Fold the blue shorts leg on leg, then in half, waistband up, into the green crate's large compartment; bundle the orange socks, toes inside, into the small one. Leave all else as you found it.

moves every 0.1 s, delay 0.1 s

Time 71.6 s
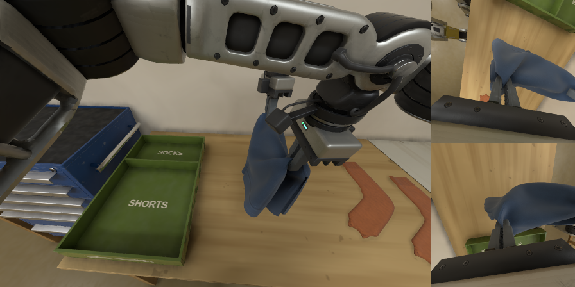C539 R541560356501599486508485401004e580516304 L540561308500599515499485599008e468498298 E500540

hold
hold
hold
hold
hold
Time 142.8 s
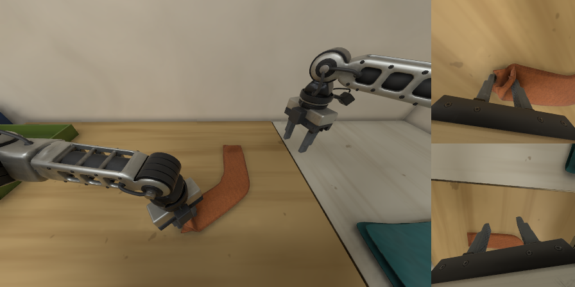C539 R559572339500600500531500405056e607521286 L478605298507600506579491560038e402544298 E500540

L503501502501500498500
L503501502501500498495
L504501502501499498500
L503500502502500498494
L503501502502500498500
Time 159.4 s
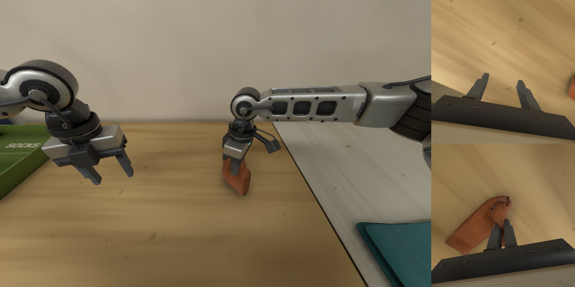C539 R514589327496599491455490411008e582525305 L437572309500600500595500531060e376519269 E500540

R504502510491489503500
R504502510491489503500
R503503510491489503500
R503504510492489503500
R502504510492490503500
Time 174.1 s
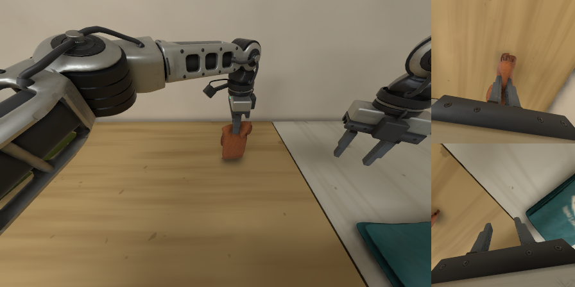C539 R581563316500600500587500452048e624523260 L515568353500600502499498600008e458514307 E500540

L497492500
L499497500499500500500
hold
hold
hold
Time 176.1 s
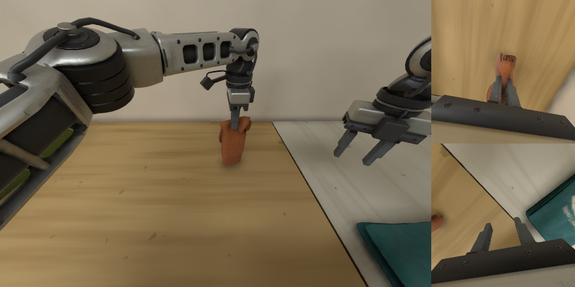C539 R581563316500600500587500452048e624523260 L513565353500600500499500600008e457512307 E500540

hold
L497496498500503500500
L493491497500506500500
L490487496500509500500
L488486495500510500500
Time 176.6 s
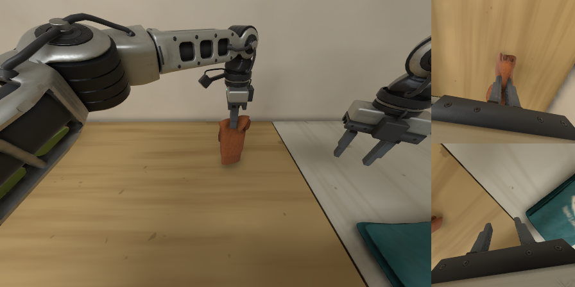C539 R581563316500600500587500452048e624523260 L512563352500600500503500600008e455511307 E500540

L487485495499511500500
L485484494499512500500
L484483494500514500500
L483483493500515500500
L483485493499516501500e482490495
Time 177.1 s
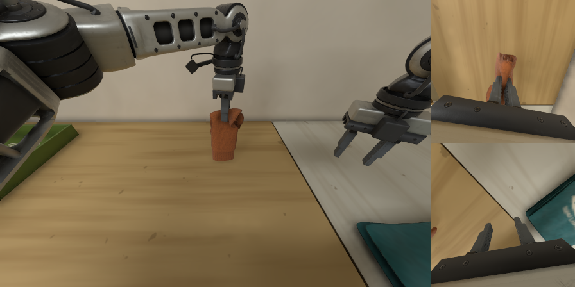C539 R581563316500600500587500452048e624523260 L504554349501600500525500597008e446506307 E500540

L482486493500516500500
L481489493500517500500
L480490493500518500500
L480492492499518501500
L481493492499518500500
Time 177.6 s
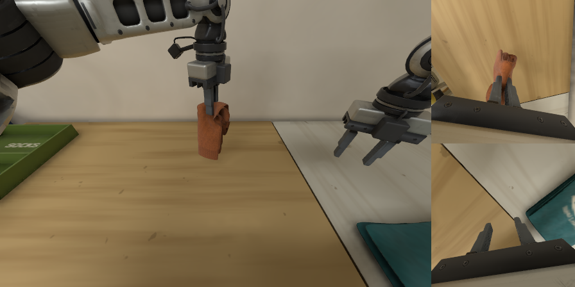C539 R581563316500600500587500451048e624523260 L495548346500600500553499585008e435502305 E500540

L481493493500518500500
L480494493500518500500
L481494493500517500500
L482495493500516500500
L483496493500516501500
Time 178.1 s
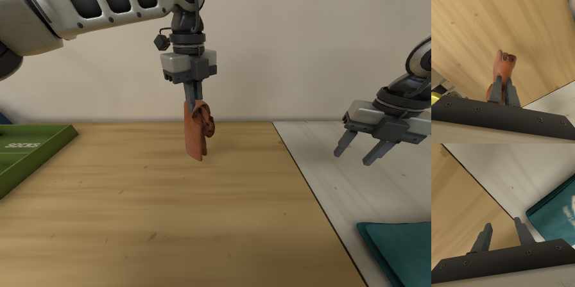C539 R581563316500600500587500452048e624523260 L484544342501600500578499563008e424502303 E500540

L483497493499516501500
L485497494499514500500
L486498495500513500500
L487499495500512500500
L489499496500511500500
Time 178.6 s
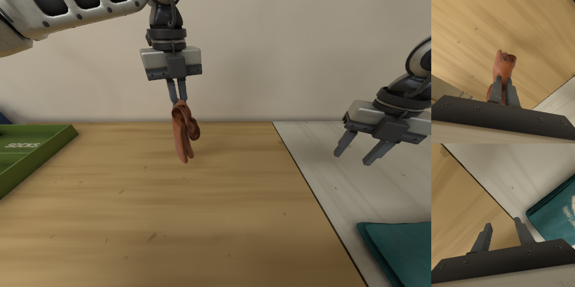C539 R581563316500600500587500452048e624523260 L475542338500600500592500539008e416503300 E500540

L490499497500509500500e491498495
L492500497500508500500
L495499498
hold
L500500500
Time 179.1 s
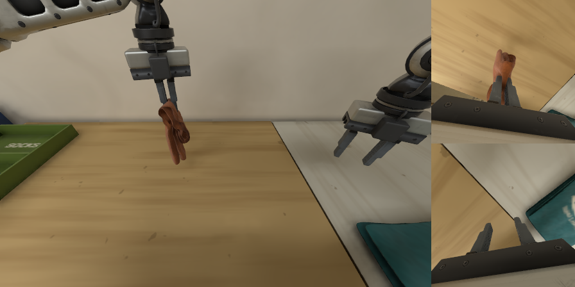C539 R581563316500600500587500452048e624523260 L471542337500600500597500525008e411503298 E500540

hold
hold
B499500499
L500500500500501500500 B496500494
B491500486
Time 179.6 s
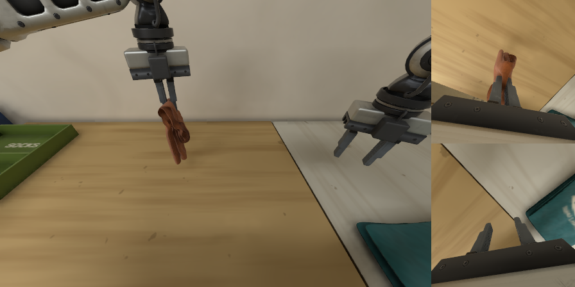C539 R581563316500600500587500452048e624523259 L471542337500600500597500525008e412503298 E500540

B485500475
L501499499 B479501465
R501500499 B474501456
L501499499 B469501448
R501500499 B465502441
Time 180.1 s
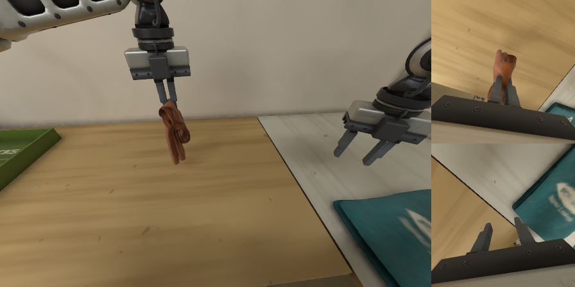C540 R581563316500600500587500451048e624523256 L471542337500600500597500524008e413503298 E500540

L501500500 B461503434
R500499499 L500500500 B458503428
B455503424
B454503421
B452504420
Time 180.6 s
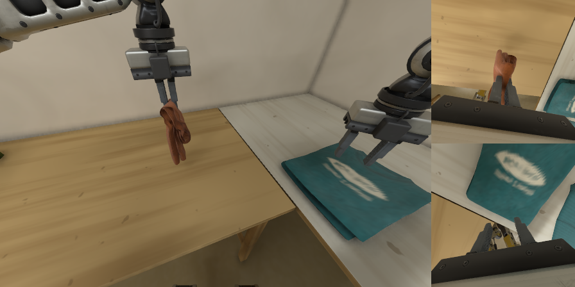C539 R581563316500600500587500452048e625523253 L471542337500600500597500524008e414503298 E500540

L500500500 B452504419
B452504419
B454503421
R500500500 B456503425
B458503429
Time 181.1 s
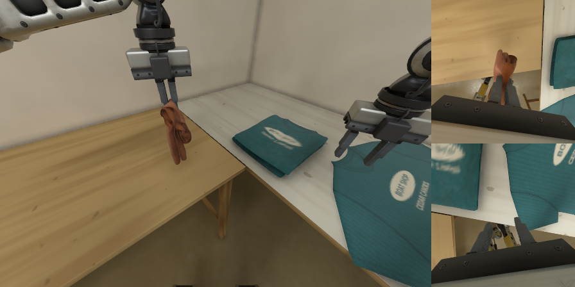C539 R581563316500600500587500452048e624523259 L471542337500600500597500524008e412503299 E500540

L499500500 B461502434
B466502441
B470501449
R499500501 B475501457
R499500501 L499500500 B480501466
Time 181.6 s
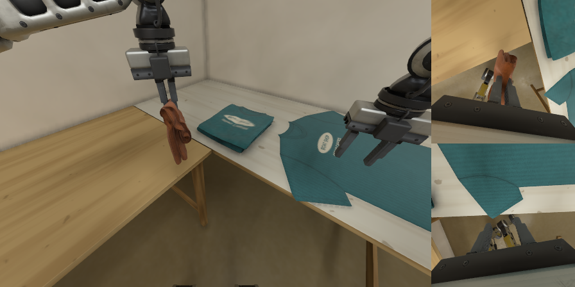C539 R581563316500600500587500452048e624523259 L471542337500600500597500524008e412503298 E500540

B486501475
B491500486
R499500501 L499500500 B495500495
L499500500 B490500500
B477500500
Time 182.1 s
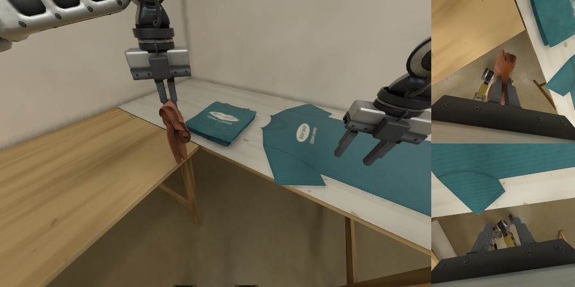C539 R581563316500600500587500452048e623523260 L471542337500600500597500524008e411503298 E500540

B462500500
B450500500
B442500500
B439500499
B440500499
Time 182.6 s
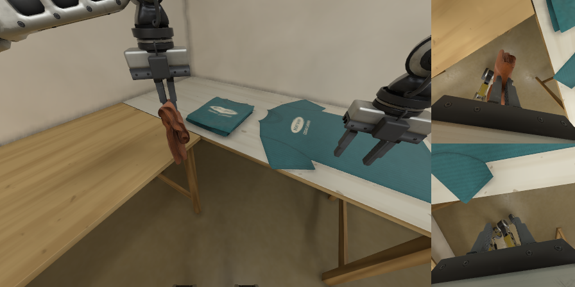C540 R581563316500600500587500452048e624523259 L471542336500600500597500524008e412503298 E500540

B446500500
B455500500
B467500500
B482500500
B495500501
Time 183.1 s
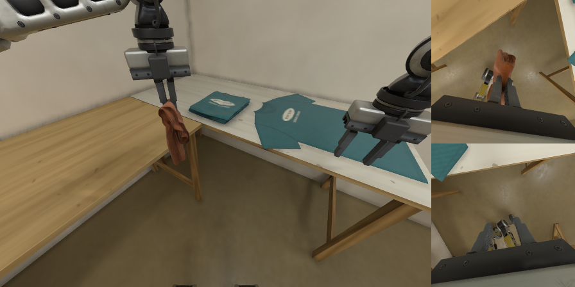C539 R581563316500600501587500452048e624523260 L471542337500600500597500524008e411503299 E500540

B501500505
R500501501 B501500510
B500500516
B500500521
R499500501 B499500527
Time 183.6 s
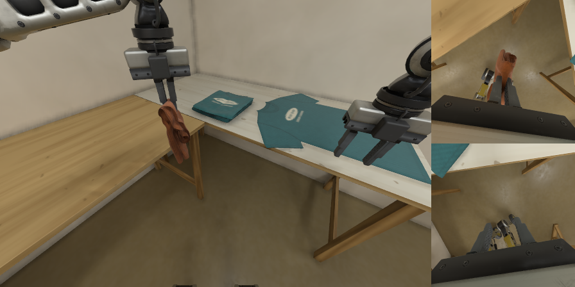C539 R581563316500600500587500452048e624523260 L471542337500600500597500524008e411503298 E500540

B499500533
L499500499 B499500538
L499500500 B500500543
B500500548
B500500553
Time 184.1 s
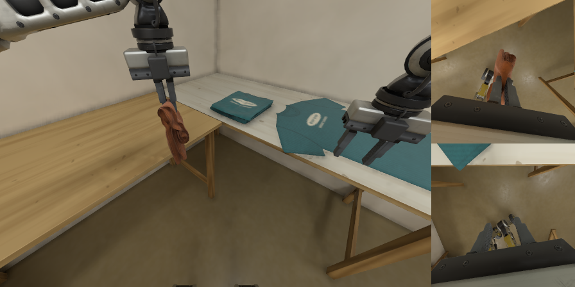C539 R580563316500600500587500452048e623523260 L470542336500600500597500524008e411503298 E500540

B500500557
B500500561
L499500500 B500500565
R499500500 L499500500500499500500 B500500569
B500500572
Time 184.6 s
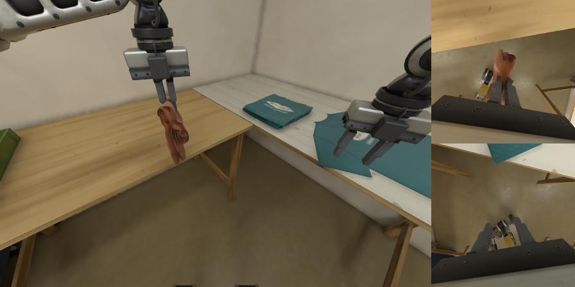C539 R580563316500600500587500452048e622523263 L470542336500600500597500524008e409503296 E500540

R500500500500499500500 B500500575
R500500500 B500500578
R500500500500500500500 B500500580
B500500582
R500500500 B500500584
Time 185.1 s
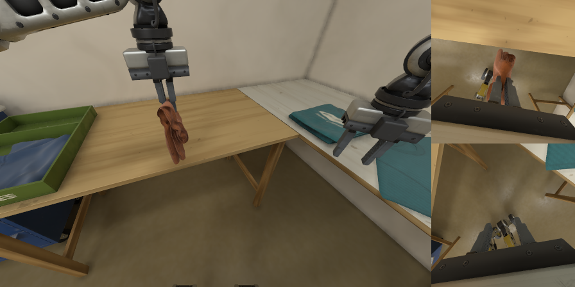C539 R580563316500600500588500452048e623523260 L470542337500600500597500525008e411503298 E500540

B500500586
B500500587
B500500587
R500500500 B500500587
B500500586
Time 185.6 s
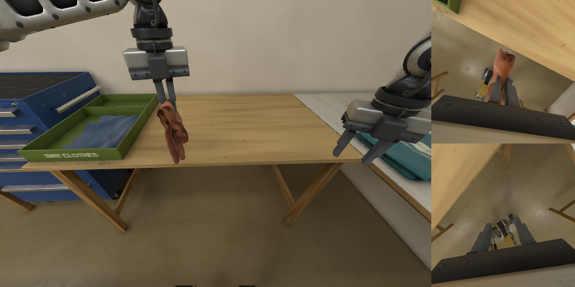C539 R580563316500600500588500452048e623523260 L470542337500600500597500525008e411503298 E500540

B500500586
B500500585
B500500584
B500500582
B500500581
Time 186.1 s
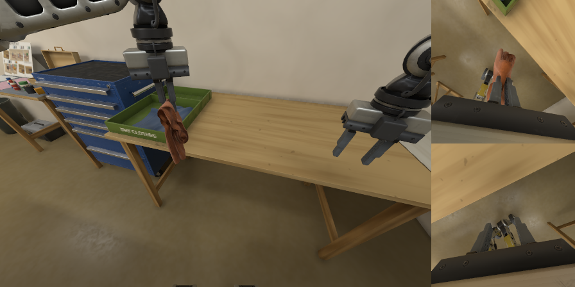C539 R580563316500600500588500452048e623523260 L470542337500600500597499525008e411503298 E500540

B500500578
B500500575
B500500572
B500500569
B500500565
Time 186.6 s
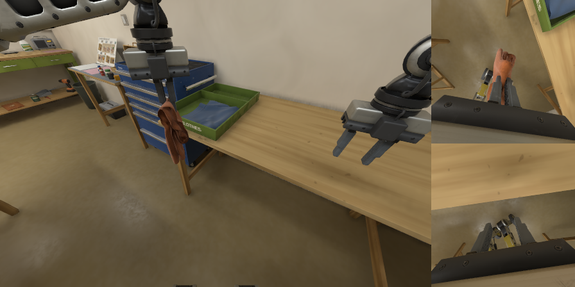C539 R580563316500600500588500452048e623523260 L470542337500600500597499525008e411503298 E500540

B500500561
B500500556
B500500552
B500500547
R501500499 B500500543
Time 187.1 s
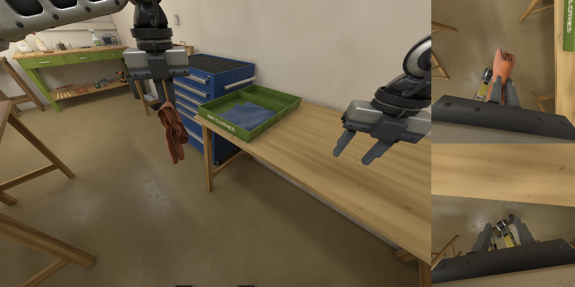C539 R580563316500600500588500452048e623523260 L470542337500600500597499525008e411503298 E500540

L501500500 B500500538
B500500532
B500500526
B500500521
B500500516
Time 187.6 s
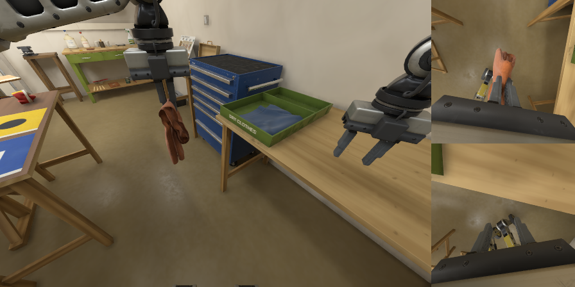C539 R581563316500600500588500452048e623523261 L470542337500600500597500525008e411503297 E500540

R501500500 L501500500 B500500510
hold
B506500501
B519500500
B534500500
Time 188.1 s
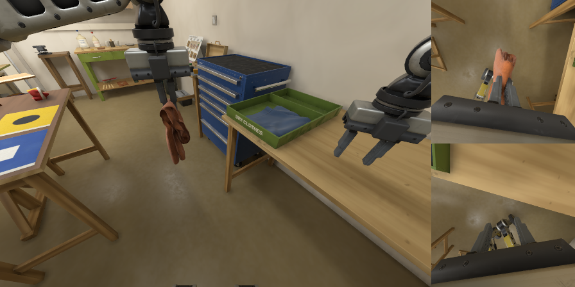C539 R581563316500600500588500452048e623523260 L471542337500600500597500525008e411503299 E500540

B547500500
B555500500
B560500500
B560500500
B556500500
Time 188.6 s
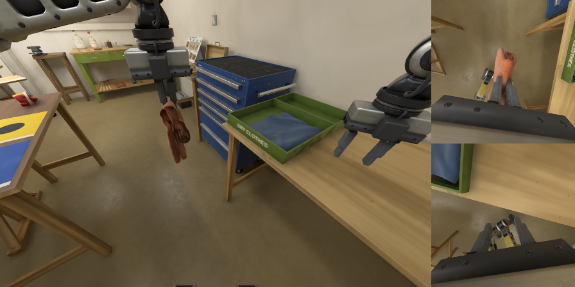C539 R581563316500600500588500452048e624523260 L471542337500600500597500525008e411503298 E500540

B548500499
B536500499
B522500500
B509500500
B504500495
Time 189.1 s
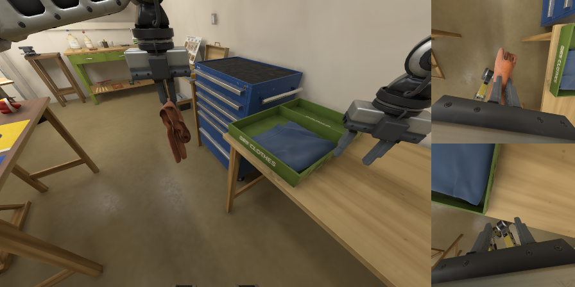C540 R581564316500600500588500452048e623523260 L471542336500600500597500525008e411503298 E500540

B506500486
B513500475
L501500501 B520499466
R501500500 L501500501 B525499457
R501500499500501500500 B529499449
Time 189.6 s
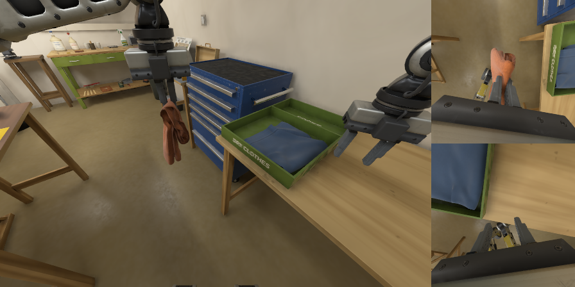C539 R581563316500600500588500452048e624523260 L471542337500600500597500525008e412503298 E500540

B533498441
B537498435
L501500501 B540498430
L501500500500501500500 B542497425
B544496421
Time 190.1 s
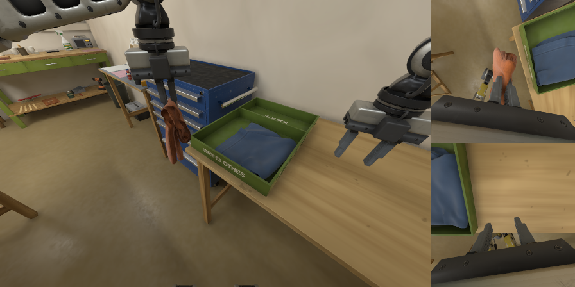C539 R581563316500600500587500451048e625523258 L471542337500600500597500525008e414503303 E500540

R501501500 B545496419
R501501500 B545497419
B545497419
B544497420
B543497422
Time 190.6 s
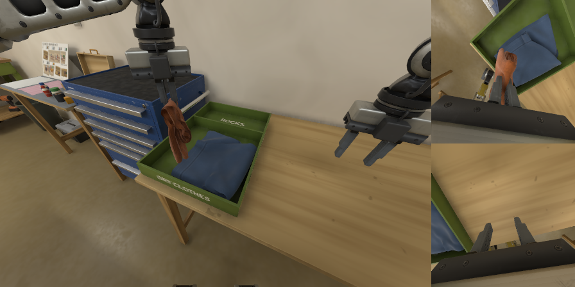C539 R581563316500600500587500451048e624524259 L471542337500600500597500524008e412503298 E500540

B541497426
B538497432
B535498438
B531499444
B527499452
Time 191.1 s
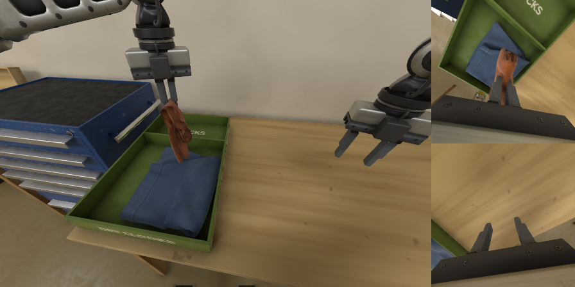C540 R581563316500600500587500451048e624523259 L471542337500600500597500524008e412503298 E500540

R499500500 B522499460
B517499469
L499500500 B511500479
B506500489
R499499500 L498500499
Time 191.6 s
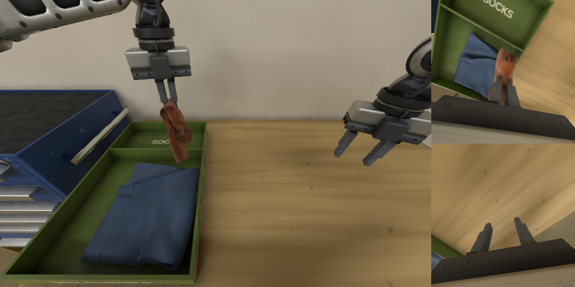C540 R581564316500600500587500451048e623523259 L471542337500600500597500524008e412503298 E500540

hold
hold
hold
hold
hold
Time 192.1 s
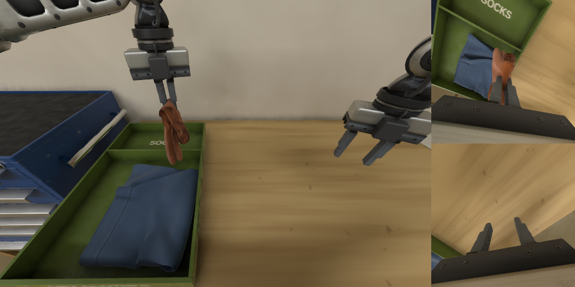C539 R581563316500600500587500451048e624523260 L471542337500600500597500524008e411503298 E500540

hold
hold
hold
hold
hold
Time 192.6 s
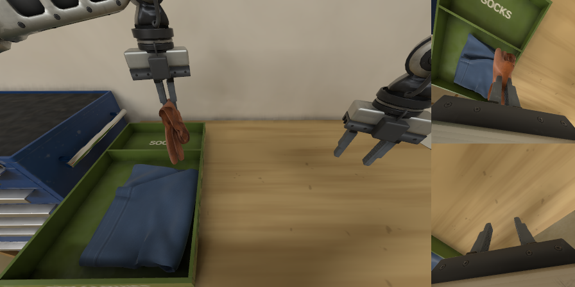C539 R581563316500600500587500451048e624523260 L471542337500600500597500524008e411503298 E500540

hold
hold
hold
hold
hold
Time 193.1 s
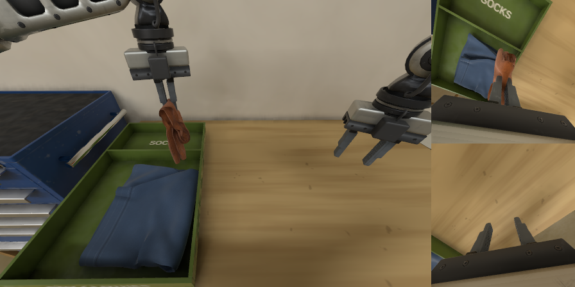C539 R581563316500600500587500451048e624523260 L471542337500600500597500524008e411503298 E500540

hold
L499500506500501500500
L497500512500502500500
L496501515500502500500
L496500516500503500500
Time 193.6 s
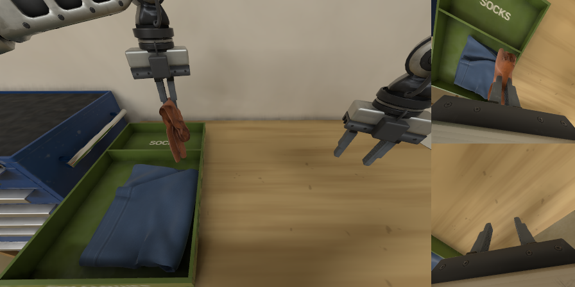C539 R581563316500600500587500451048e624523260 L470542339500600500597500523008e412504299 E500540

L496500518500503500500
L495501519500503500500
L493501520500503500500
L492501520500504501500
L492501521501504501500
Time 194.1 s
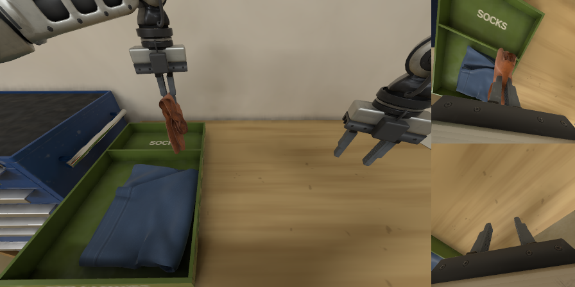C539 R581563316500600500587500451048e624523260 L468542348501600500598499519008e416505301 E500540

L492501522501504500500
L491501522500504500500
L490502521500504500500
L490503521500504500500
L489504521501504499500
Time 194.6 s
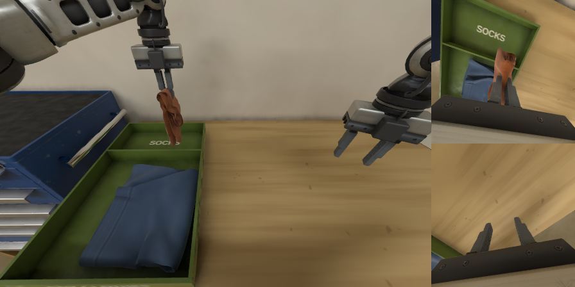C539 R581563316500600500587500451048e624523260 L463543360500600500599500511008e422507304 E500540

L487508522501504498500
L486513522501503498500
L485519520500503498500
L484522516500503497500
L483523511501502497500
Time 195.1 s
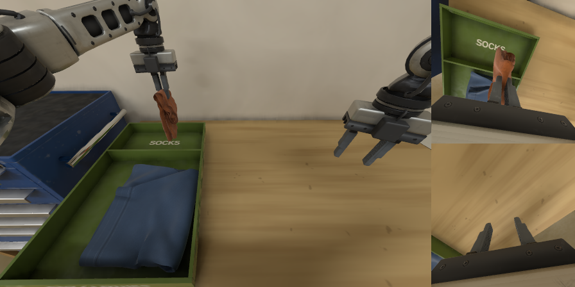C539 R581563316500600500587500451048e624523260 L456549372503600500600497505008e428511307 E500540

L484523506501502497500
L486524502
L486524500500500498500
L485523499500500497500
L483521499
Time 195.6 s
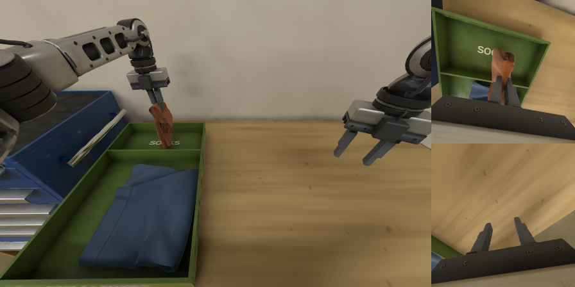C539 R581563316500600500587500451048e623523260 L448562375508600500600492502008e421518307 E500540

L481519500500500498500
L480517500
L480515499
L480514499
L481514500
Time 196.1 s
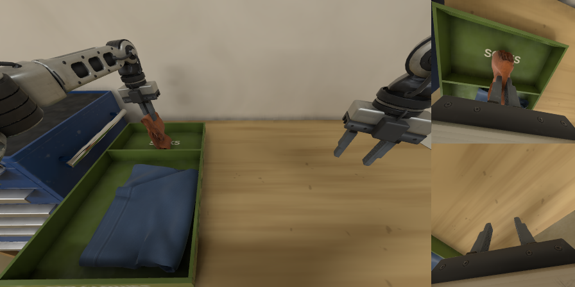C539 R581563316500600500587500451048e624523260 L438572374511599500599489502008e413523305 E500540

L482513500500500501500
L483512499500500502500
L484512499500500503500
L486511500500501503500
L487509500500500502500
